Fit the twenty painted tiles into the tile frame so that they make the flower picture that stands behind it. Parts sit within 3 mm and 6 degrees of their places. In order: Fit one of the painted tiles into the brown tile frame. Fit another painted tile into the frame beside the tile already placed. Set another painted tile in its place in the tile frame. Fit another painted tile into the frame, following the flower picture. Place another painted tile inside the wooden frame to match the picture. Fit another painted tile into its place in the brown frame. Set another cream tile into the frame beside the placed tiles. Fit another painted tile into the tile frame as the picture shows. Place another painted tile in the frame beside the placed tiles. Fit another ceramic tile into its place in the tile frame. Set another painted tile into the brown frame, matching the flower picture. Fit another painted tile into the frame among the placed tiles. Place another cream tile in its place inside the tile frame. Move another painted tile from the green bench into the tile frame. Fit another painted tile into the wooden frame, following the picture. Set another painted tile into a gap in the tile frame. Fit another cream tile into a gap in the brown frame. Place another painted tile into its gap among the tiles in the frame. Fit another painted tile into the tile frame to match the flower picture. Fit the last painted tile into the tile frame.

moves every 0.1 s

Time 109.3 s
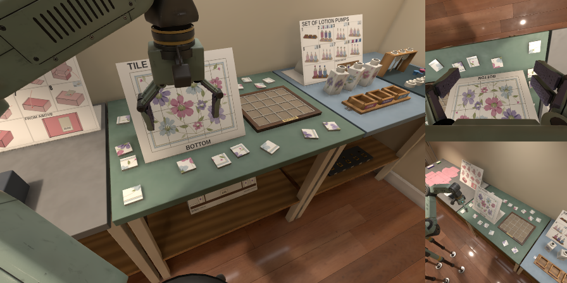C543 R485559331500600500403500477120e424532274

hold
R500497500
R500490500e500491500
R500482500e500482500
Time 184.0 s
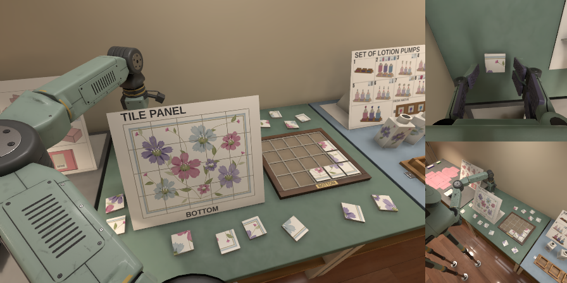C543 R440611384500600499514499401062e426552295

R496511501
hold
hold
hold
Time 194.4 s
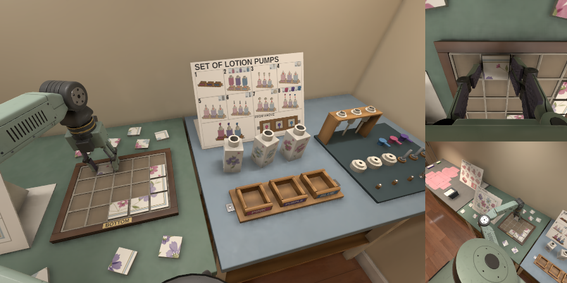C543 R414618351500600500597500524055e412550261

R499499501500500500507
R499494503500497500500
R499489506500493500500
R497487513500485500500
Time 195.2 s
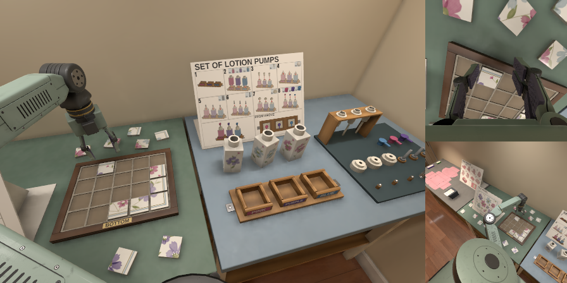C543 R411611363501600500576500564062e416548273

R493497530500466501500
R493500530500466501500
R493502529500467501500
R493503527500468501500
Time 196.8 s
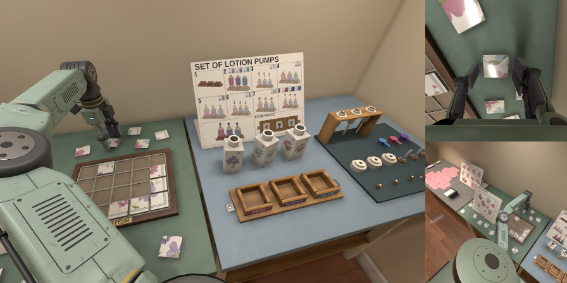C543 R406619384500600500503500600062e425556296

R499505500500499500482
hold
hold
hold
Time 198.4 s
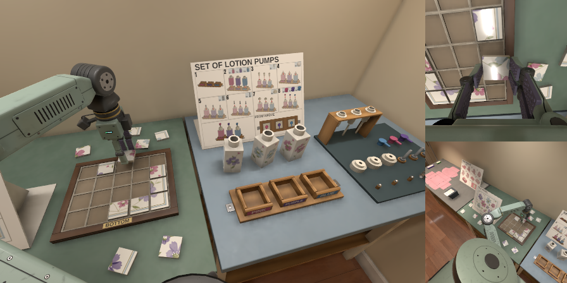C543 R433610355499600501483499599047e414548268

R537506463499493499500e491509476
R528509472499494499500e493510483
R517508482499496499500
R508506492
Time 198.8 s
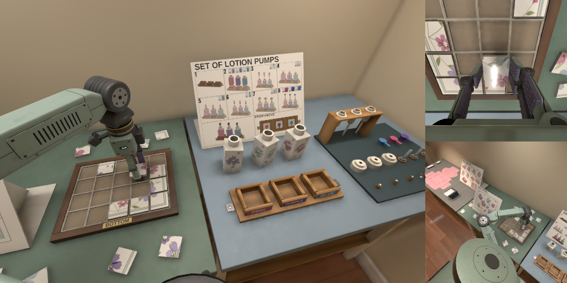C543 R443613345499600500476500597047e412550260

hold
hold
hold
R500504500
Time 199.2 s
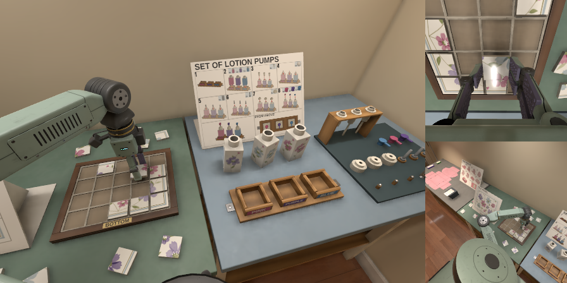C543 R443614345500600500476500597047e411550260

R499507500
R499509500
R500507500
R500505500
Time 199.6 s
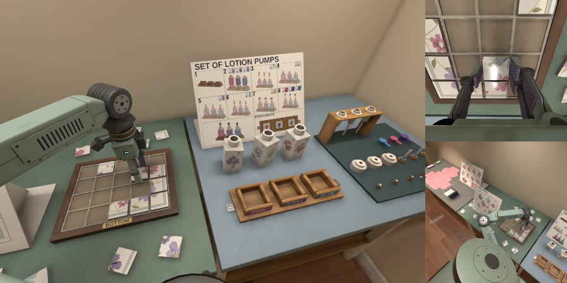C543 R443617345500600500476500597047e411552261

R500502500501500500510
R500501500501500500507
hold
hold
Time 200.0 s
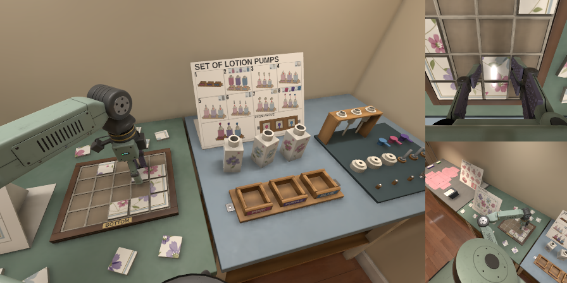C543 R443618345500600500476500597055e411552260

R500499501500500500507
R501493505500499500500
R502488511
R503485525500498500500
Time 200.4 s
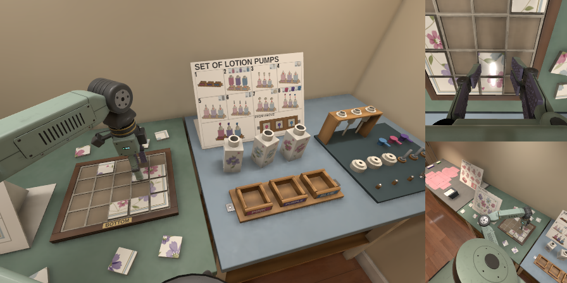C543 R443614348500600500475499597055e412551262

R505486539499496500500
R507490549500495500500
R509493555500495500500
R508497556500495500500
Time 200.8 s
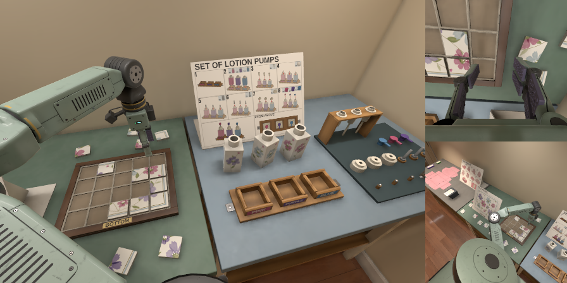C543 R446610370501600499468501595062e418550281

R509500558501495500500
R508504554501495501500
R507506548501496501500
R504507534501497501500
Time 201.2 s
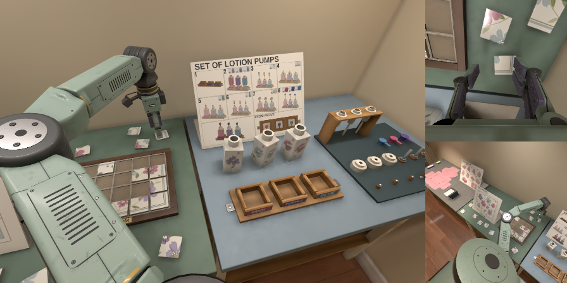C543 R450611391500600499462501593062e430553302

R502508520
R501506509
R500503503
hold
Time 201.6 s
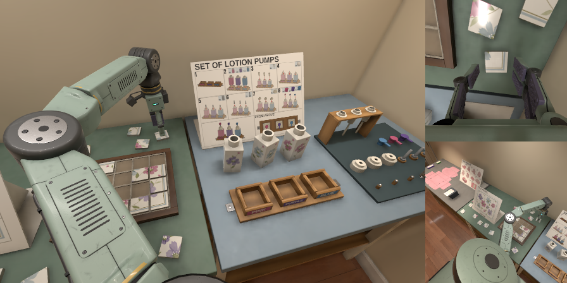C543 R450613395500600500461500592062e434555307

hold
R499507500
R499513500
R499516500
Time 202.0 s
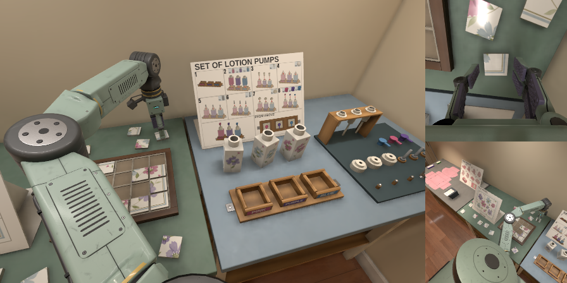C543 R450617395500600500461500592062e434556306

R500514500
R500509500
R500504500500500500482
R500502500
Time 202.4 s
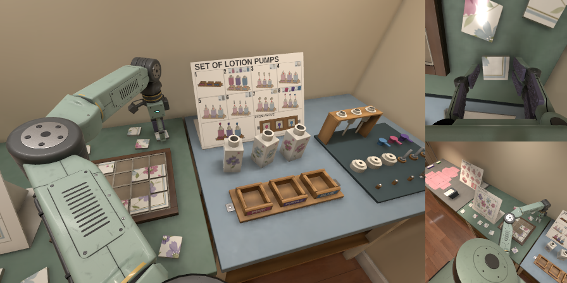C543 R450620395500600500461500592058e433558306

hold
hold
hold
hold
R500498500
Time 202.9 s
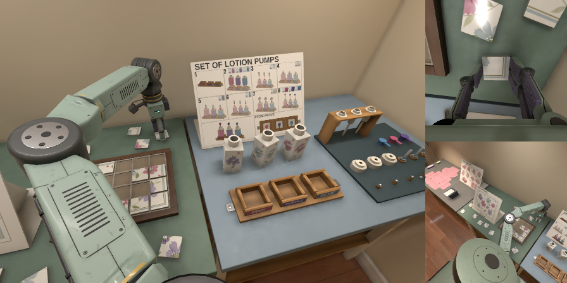C543 R450621395500600500461500592047e433559307

R499493497500503500500
R497487492500508500500
R492483483500518500500
R488482475500528499500
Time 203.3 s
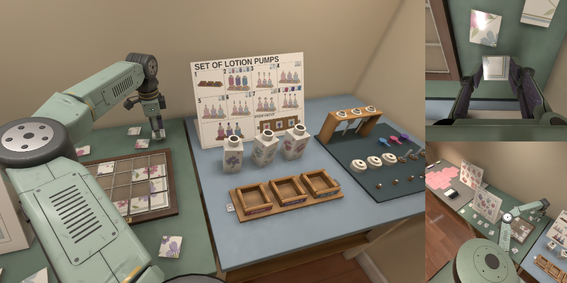C543 R448615390499600500480500598047e431556303

R485486469500534499500e477497470
R484489466500537500500e477499468
R484492464499539500500
R484493464499540500500
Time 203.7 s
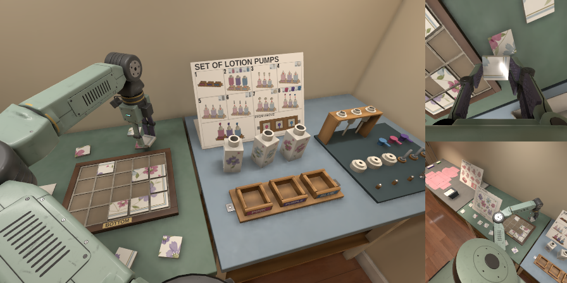C543 R441611375500600501535500594047e421555289

R483495464499539500500
R483496464499540500500
R483497464500540499500
R483498463500541499500
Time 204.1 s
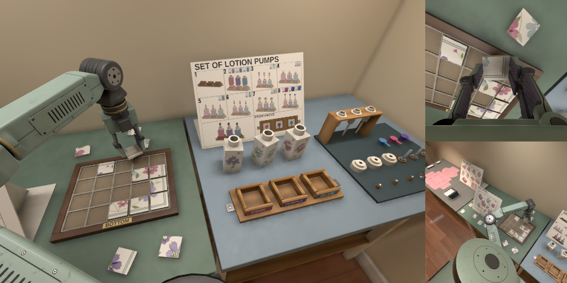C543 R434609360500600501581499558047e413555274

R483499464499540500500
R484499465499540500500
R484500464499540500500
R483500464500539500500
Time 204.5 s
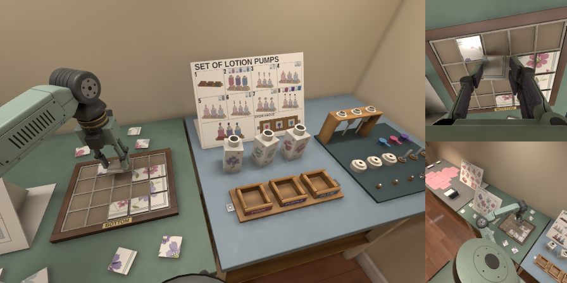C543 R427609344500600501600500503047e409559258

R483500465500539500500
R483501464499540500500
R483502463499541500500
R484503465500540500500e501501462
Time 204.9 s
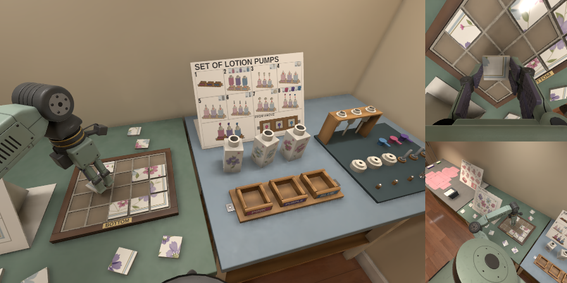C543 R419609328500600501584500446047e407563242

R484504465499540500500e503499462
R484504465499539500500
R485506467499536500500
R486506471500532500500e507497469
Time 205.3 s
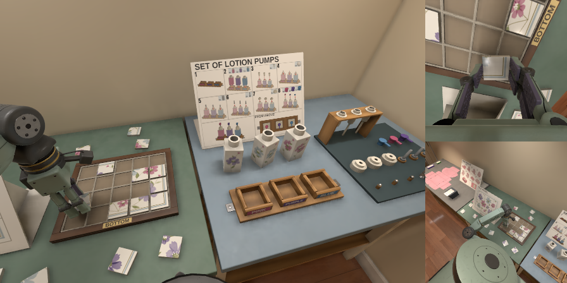C543 R413612314500600500544500410047e408566227

R490507478500525500500e507492476
R494507486500516500500
R497506494500508500500
hold
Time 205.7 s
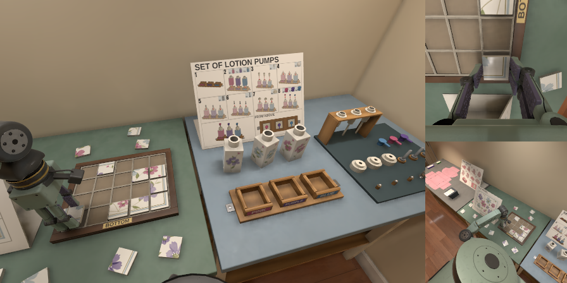C543 R410614309500600501524501403047e410565219

hold
hold
R501503500
R502507500
R501508500
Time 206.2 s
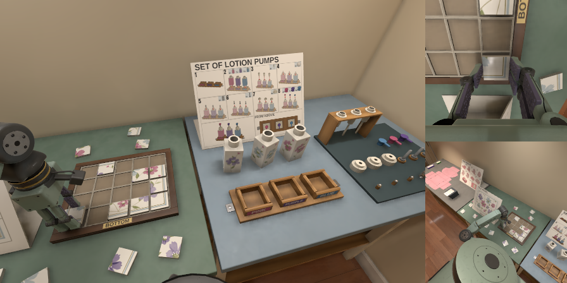C543 R411616309500600500524500403047e410566219

R500507500
R500505500
R500502500499500500510
R500501500499500500507
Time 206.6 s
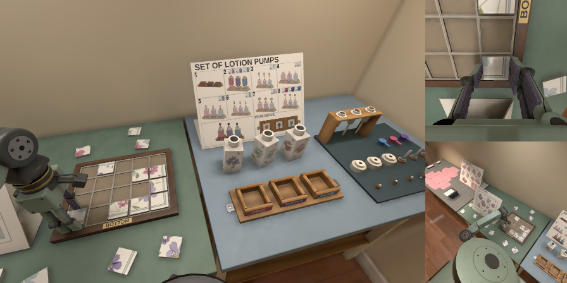C543 R411618309500600500524500403048e410567219

hold
hold
R500498499501500500507
R500492496
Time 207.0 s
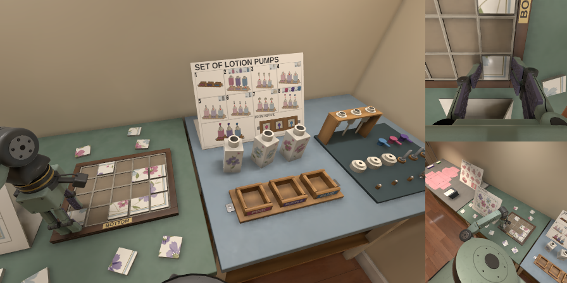C543 R411618309500600500524500403055e410567219

R498484491
R493478478
R487476464500499500500
R478479454e522479460
